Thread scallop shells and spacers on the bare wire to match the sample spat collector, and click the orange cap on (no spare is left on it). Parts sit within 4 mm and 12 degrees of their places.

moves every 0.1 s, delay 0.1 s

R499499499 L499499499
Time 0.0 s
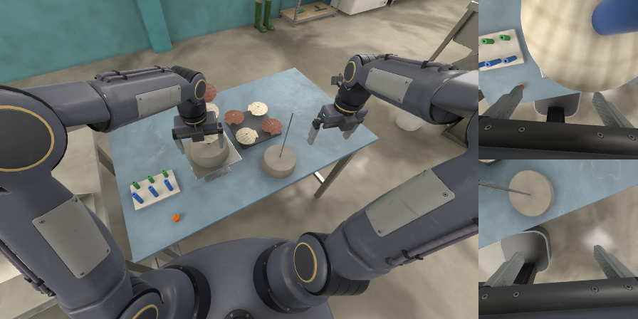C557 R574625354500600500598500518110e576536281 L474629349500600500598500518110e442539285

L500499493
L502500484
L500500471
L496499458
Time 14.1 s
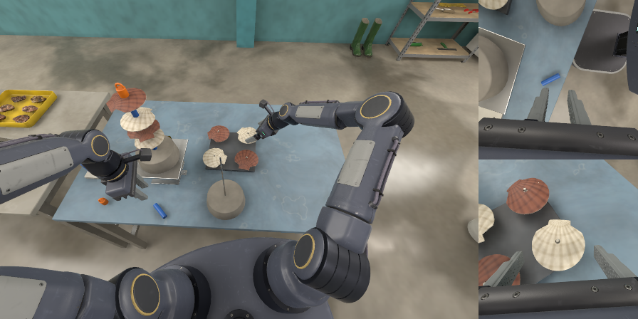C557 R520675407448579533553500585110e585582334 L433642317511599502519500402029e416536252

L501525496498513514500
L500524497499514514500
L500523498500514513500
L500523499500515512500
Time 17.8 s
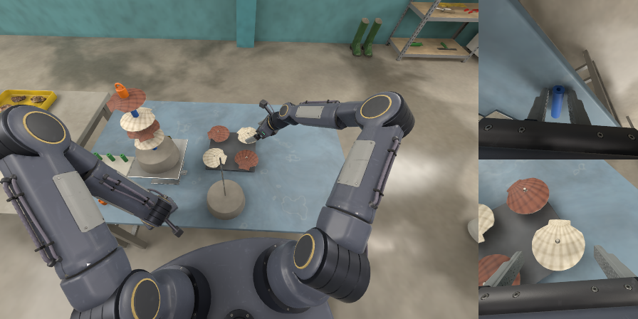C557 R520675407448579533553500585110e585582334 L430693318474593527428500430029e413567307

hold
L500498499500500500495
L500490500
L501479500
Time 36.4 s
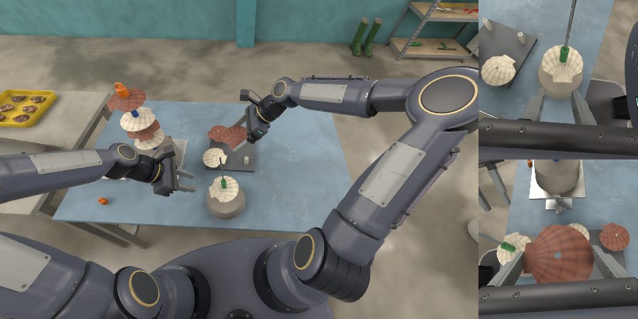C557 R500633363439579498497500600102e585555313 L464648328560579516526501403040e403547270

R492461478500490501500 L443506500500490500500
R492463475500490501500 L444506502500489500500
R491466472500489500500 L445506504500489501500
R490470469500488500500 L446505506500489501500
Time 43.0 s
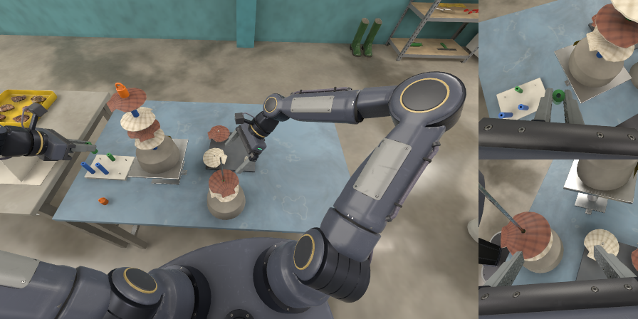C557 R498647355441578481469500595110e585562320 L388628352533579552584501445016e399547260

R491528544500510499500 L546472477499511499500
R484535537501510500500 L548474479500511499500
R480539530501509500500 L549475481500512500500
R477540522501509500500 L551476483500512500500
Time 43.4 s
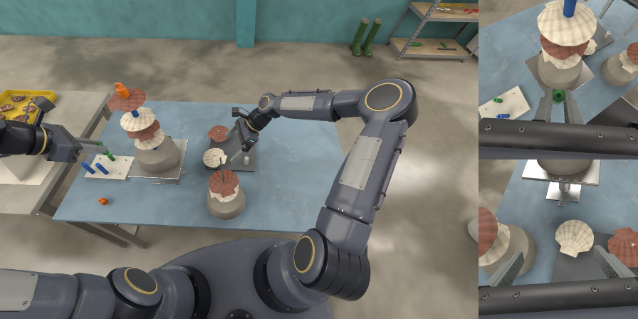C557 R493659372439578489482500598110e580572331 L406617342541579546575500434016e410539251

R475539516501508500500 L553478485500512500500
R480530508501505500500 L554480487500512499500
R486521503501503500500 L554481488500512500500
R493509501 L554484490500512500500
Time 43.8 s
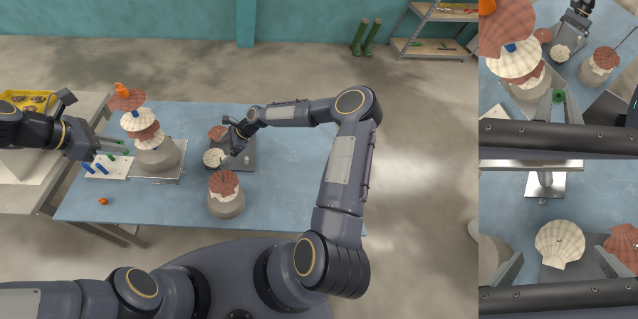C557 R484673378438579494491500600110e572583340 L428609336548579539562500422016e419535243

L556485491500512500500
R500500499500500500500 L555487494500512499500
L556489495500512499500
L557491496500512499500
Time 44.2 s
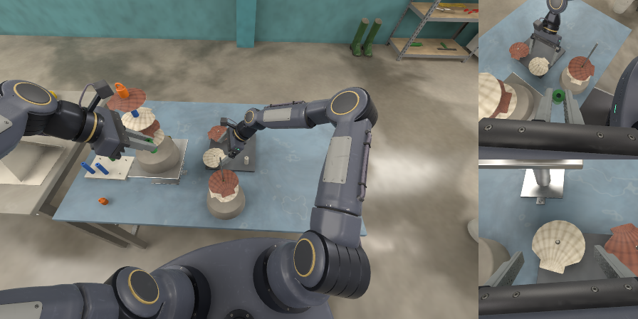C557 R483675379438579495492500600110e570585341 L451603333554579530548500412016e421534240

L557493496500512500500
L556495497500511500500
L557498498501511500500
L553504499501510499500
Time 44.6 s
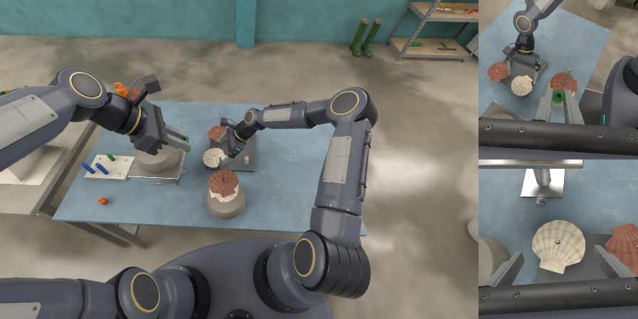C557 R483675378438579495492500600110e570585341 L474601332558579520533500406016e418535246

L548510499500509499500
L534514499500507499500
L519515499
L506509498
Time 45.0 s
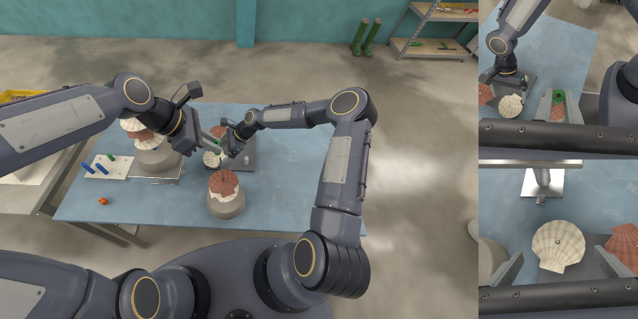C557 R483675378438579495492500600110e570585341 L491605332560579513522500402016e415538259

L501503498500500500500
hold
hold
hold
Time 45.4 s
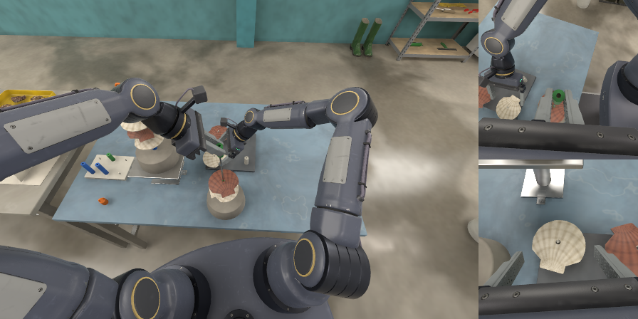C557 R483675378438579495492500600110e570585341 L492607332560579513521500402016e415538261

R500499499
L499500499
L498500499
hold
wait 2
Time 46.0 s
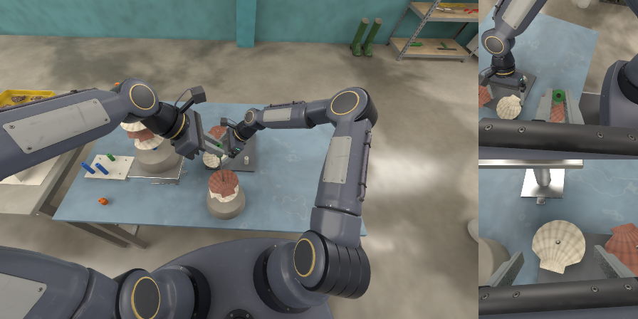C557 R483675378438579495492500600110e570585341 L491607332560579513521500402016e415538261

R495505499 L501505499
R490512498 L501511499
R486517498 L500515499
R486518499 L499516499
R487516498 L500525499
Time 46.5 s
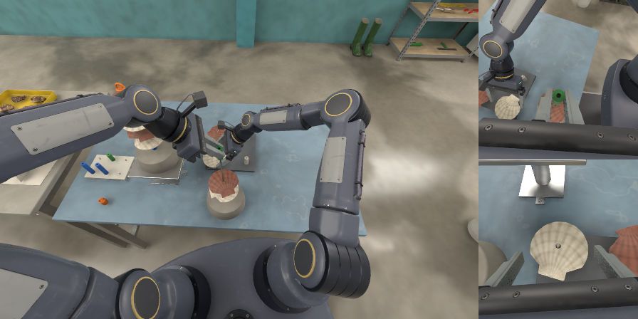C557 R480679378438579495492500600110e567588343 L492611332560579513521500402016e414539263

R490512498500500500487 L500534499
R495506499 L500542499
R499502499 L500544499
L500546499
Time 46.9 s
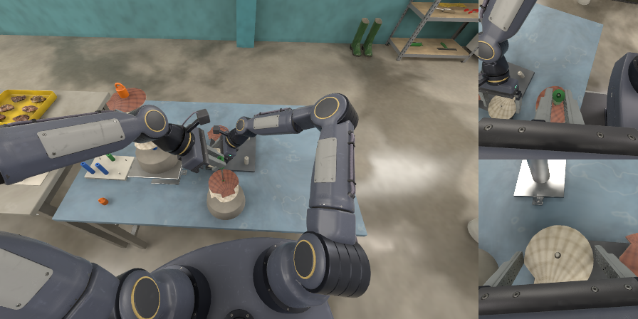C557 R475685378438579495492500600110e564592345 L492624332561579513521500402016e412542270

L500544499
L500533499
L500522499500500501523
R500499499500500500492 L500510498
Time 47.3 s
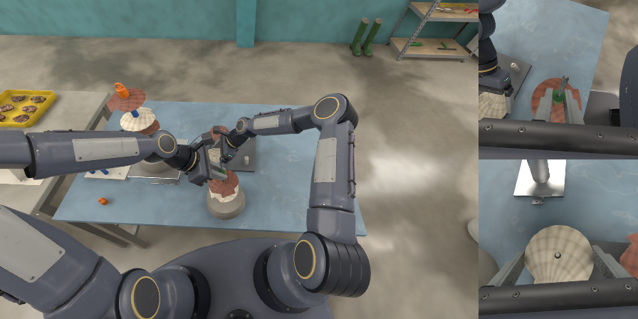C557 R476685378438579495492500600102e564592345 L492642332561578513521500402016e410548282

L500503499
hold
hold
hold
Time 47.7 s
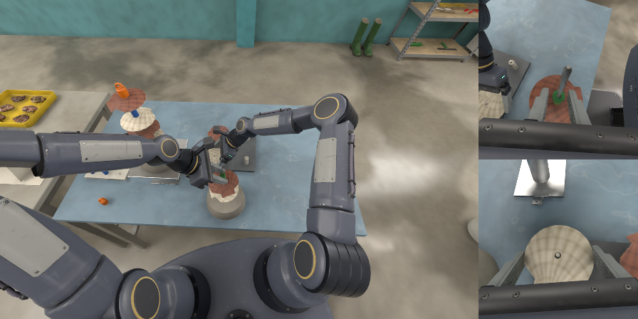C557 R476685378438579495492500600102e564592345 L492644332560579513521500402036e411549284

R500498499
R500490499
R501481499
R503470498
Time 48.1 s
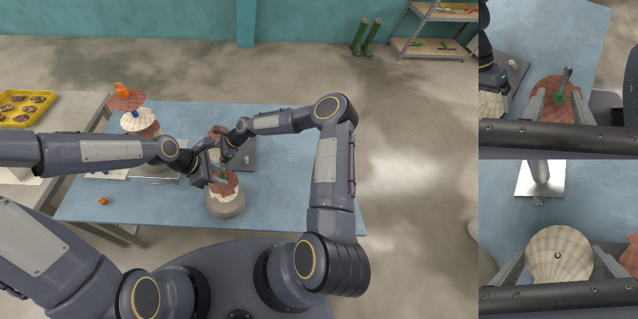C557 R476684378438579495492500600102e564591344 L492644332560579513521500402039e411549284

R505463496500499500500 L499498498
R507458494500497500500 L494491497
R509458493500497500500 L487484496
R510458493500497500500 L475476494
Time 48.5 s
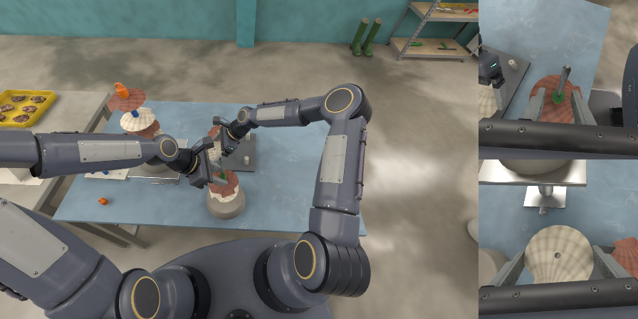C557 R477670377438579494490500600102e566581340 L491643331560579513521500402039e410548282

R510459493500497500500 L465474491501499500500
R510459493500496500500 L453483490501498500500
R510459492500496500500 L446495490500497500500
R509460492500496500500 L443504493499497500500
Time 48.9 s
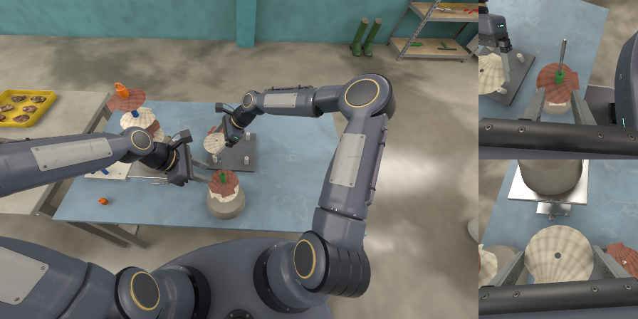C557 R481653374439579492486500599102e571571334 L477634329560579515523501403039e406544266

R509460491500496500500 L443506497500496500500
R509460489500496500500 L442508500500496500500
R509459487500496500500 L442509503500495500500
R508460484500495500500 L442510506500495500500
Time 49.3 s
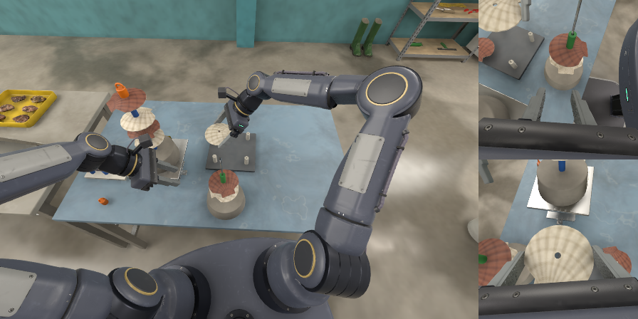C557 R485637371440579488481499598102e574563327 L453636328559579518528501404039e404544256

R507462481500495500500 L442511508500495501500
R507464477500495500500 L443511511500495501500
R506466473499494500500 L444512513500494500500
R505470470499494500500 L446512514500494500500
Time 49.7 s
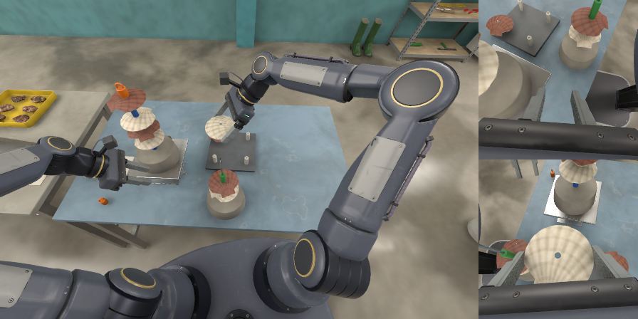C557 R488621363441579485474499597102e577555318 L429641332558579522535501406039e398548256

R503473466500494500500 L444513516500494500500e476523508
R503478463500494500500 L446513517500494501500
R502483460500494500500 L446514517500494501500
R501488458499494501500 L447513518500494501500
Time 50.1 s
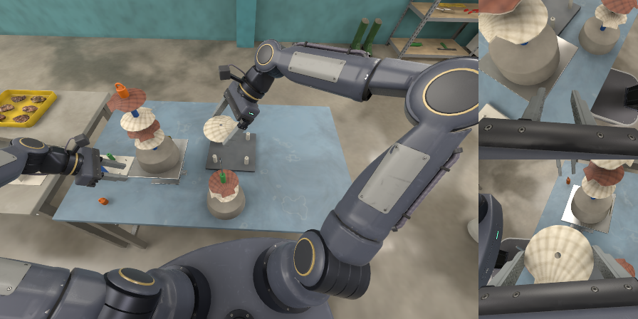C557 R490610350442579480466499594102e579548309 L407646339556579526542500409039e389557259

R500492459500495500500 L446514519500494500500
R500497466500496500500 L446515519500494500500
R500499475500497500500 L448516519500494500500
R500500486 L448517520500494501500
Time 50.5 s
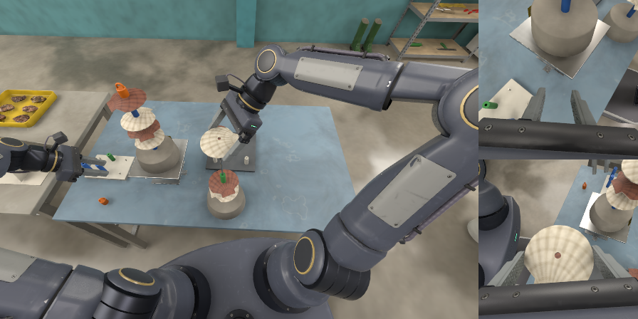C557 R489607335444579476460499592102e580543299 L385652347554579530549500413039e381568266

L450517520501494501500
L452519519501495501500
L456521518500495500500
L471520515500496500500
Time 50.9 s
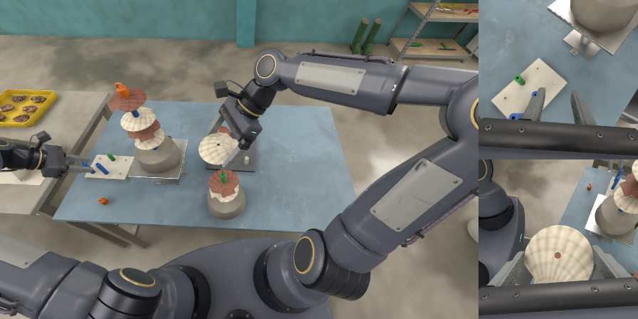C557 R489607331444579475459500591102e580542297 L363660355551579535556500417039e375585275

L485517511
L496508506501499501500
hold
hold
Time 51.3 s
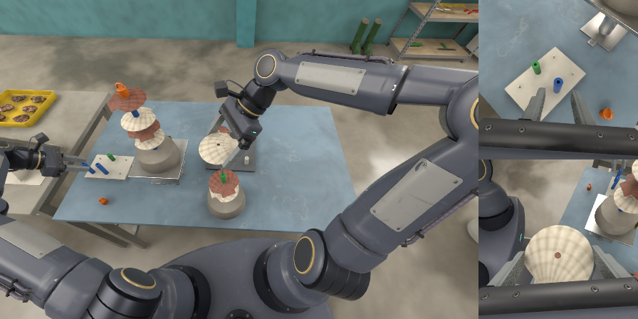C557 R489607331444579475459500591102e581542296 L355668360550579536559500419039e375597282

hold
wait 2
R502500499 L502498500
hold
R502499499
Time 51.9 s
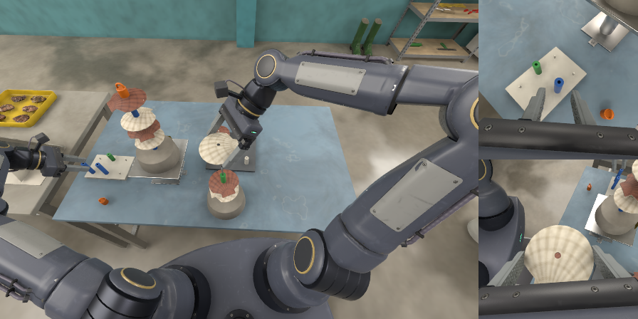C557 R489607331444579475459500591102e581542297 L355667360550579537559500419039e375597282

L502499499
hold
hold
R502508500 L504505502
R502517500 L509511505
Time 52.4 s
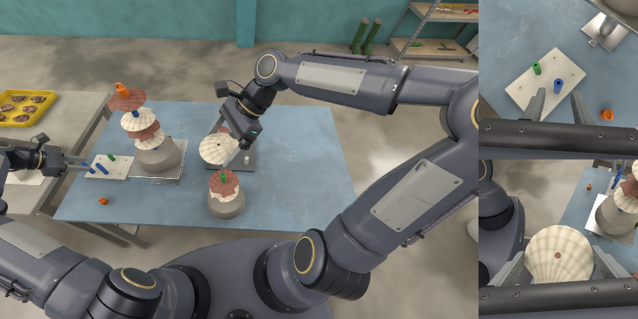C557 R489607331444579475459500591102e581542296 L355667360550579537559500419039e375596281

R502526500 L513517507
R502528500 L513518508
R501525499 L512516507
R501519499500500500500 L509512506500500500473
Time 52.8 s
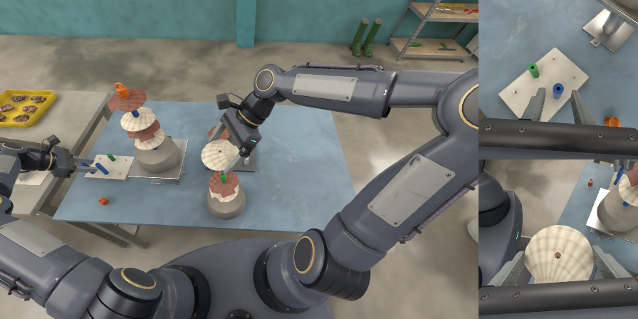C557 R489616331444579475459500591102e581545301 L359674362550579537559500419039e375599283

R501516498 L506506503
R501517499
R501524499
R501533499
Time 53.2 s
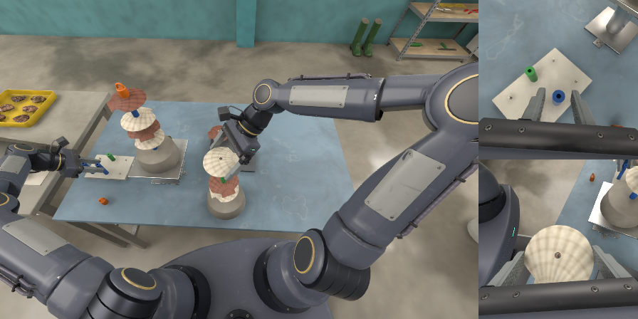C557 R489624331444579475459500591102e581547304 L362677364550579536559500419038e375600284

R502539499
R502538499
R501529499
R501519499500500500510 L501497499500500501494
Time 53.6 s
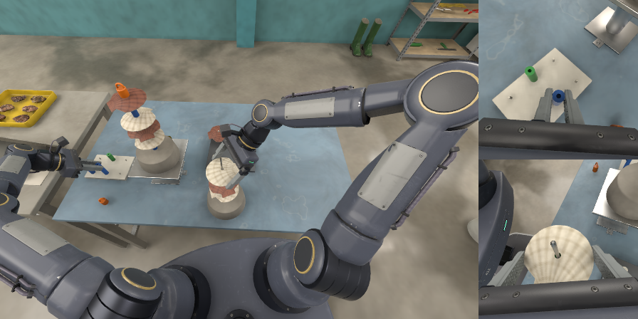C557 R489639331444579474459500591102e581553313 L362677364550579536559500419017e375600284

R501509499 L501489499
L502478498
L506465493
L511456487
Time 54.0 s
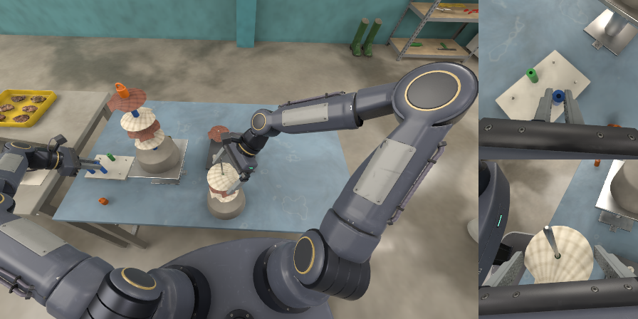C557 R489644331444579474458500591110e581555316 L362673364549579536559500419017e375597283

L519453480500502500500
R502498500 L526453475500503499500
R507492502 L530455472500503499500
R512484506 L533456473500503499500
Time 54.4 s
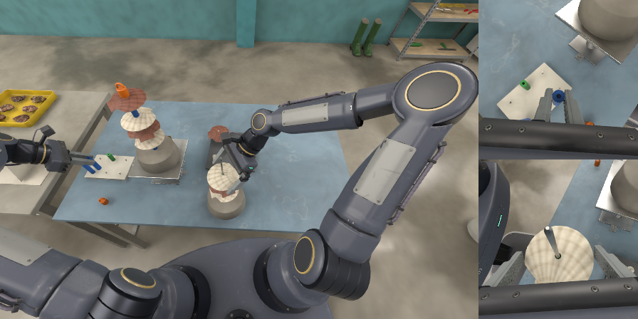C557 R489644331444579474458500591110e581555316 L368656357550579536558501418017e378579274

R518476515 L536457475500504500500
R519475524500501500500 L537459477500505500500
R513484539500502500500 L539460480500505500500
R505496550500503500500 L541461482500505499500
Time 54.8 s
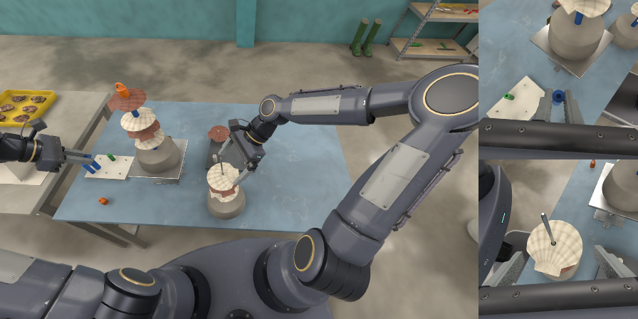C557 R495636338444579475459500591110e584552311 L382638347551579533554501416017e385561263

R500507556500504500500 L544462485500505499500
R498513556500505500500 L546463487500506500500
R495519554501506500500 L548464489500506500500
R494524551501507500500 L548466490499506499500
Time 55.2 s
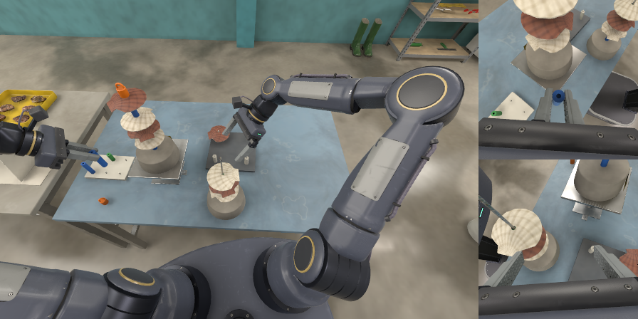C557 R496637359443579477464501593110e581560321 L399623340554579530548501412017e396549255

R492529550501508500500 L550468492500506499500
R492531548500509500500 L551471494500505500500
R491533546500509500500 L552473494500505500500
R490535544501510500500 L553474495500505500500
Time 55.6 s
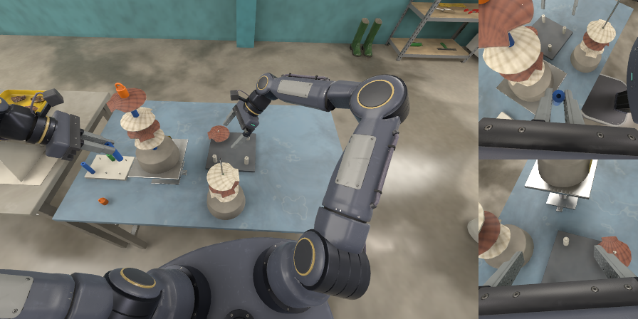C557 R494648380441579483474501596110e575573334 L420610337556579525541500409017e407541250

R489538544501510500500 L555476496500506499500
R489537543501511500500 L554478497500505499500
R490536541501511500500 L554481497500505500500
R490533539501510500500 L556483496500505500500
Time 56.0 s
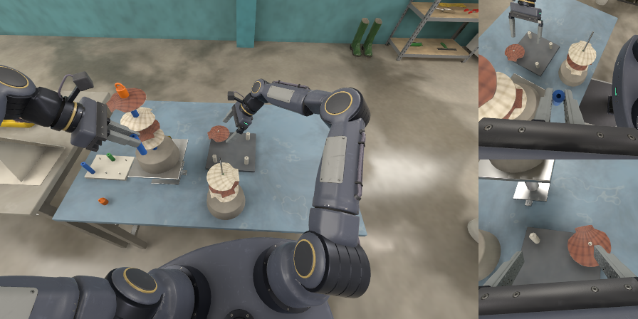C557 R489663398439579491487501599110e566588343 L441601335558579521534500406017e414537247

R493525531501508500500 L557485496500505500500
R494517522501506500500 L558487497500504499500
R497507510 L557491496500504499500
L558495496501504500500e490506521
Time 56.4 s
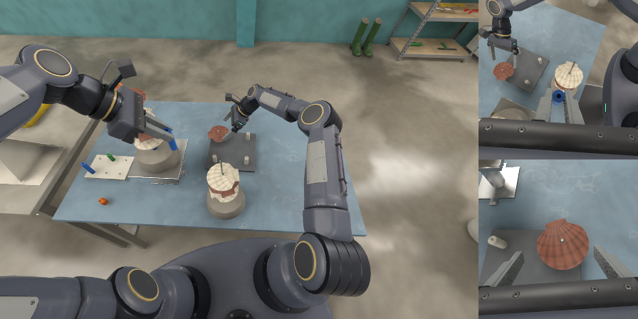C557 R487674412439579498498500600110e557600348 L465595334559579517528500404017e415537248

L555502496501504500500
L550509496500503499500
L536514496500502499500
L518515497
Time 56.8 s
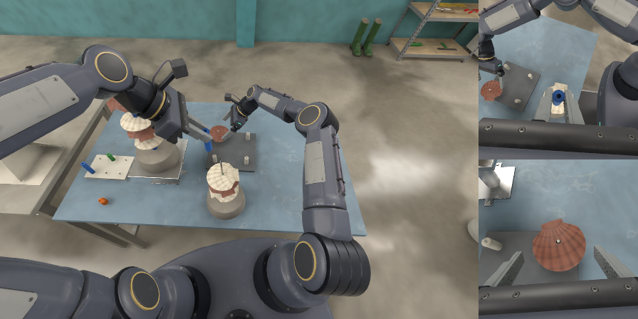C557 R486675413439579499499500600110e557601348 L487595333560579514522500403017e412539258

R500499499 L506511498
hold
hold
hold
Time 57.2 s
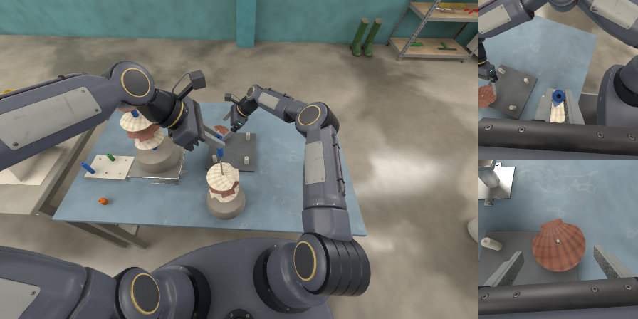C557 R486675413439579499499500600110e557601348 L492600332560579514522500402017e412540261

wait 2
L499500499
R499499499
L499500498
hold
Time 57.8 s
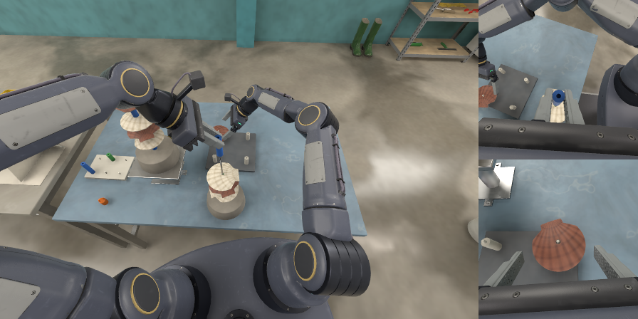C557 R486675413439579499499500600110e556601348 L492600332560579514522500402017e412540261

hold
R496505499 L500505499
R491512499 L500511499
R487517498 L500514499
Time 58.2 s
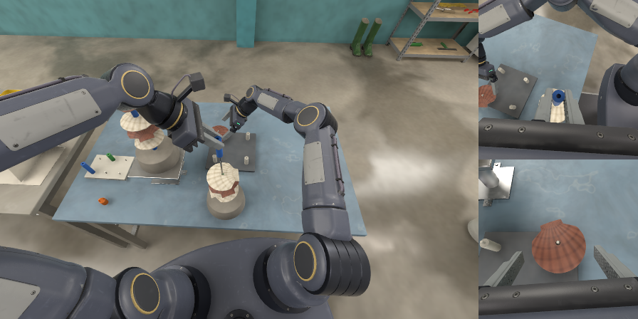C557 R485677413439579499499500600110e556602348 L492601332560579514522500402017e411540261

R486518499 L500516499
R486516499 L500523499
R489512499500500501487 L500532498
R495506499 L500538498
